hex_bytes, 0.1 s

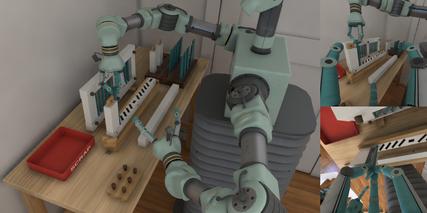R -163 639 922, 5 99 -15, 92 1 40, 3, tips 0 -13 145, 6 5 144, -6 5 144. L 0 651 736, -31 -6 95, 83 -50 24, 142, tips 0 82 147, 71 -41 147, -71 -41 147. Base. Camera 847, 1 61 79, 100 -2 0

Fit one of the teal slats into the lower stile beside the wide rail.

8027FF81E800800800FFF800800800800800800800800800800800800800800800000800800800800800800800800800800800800
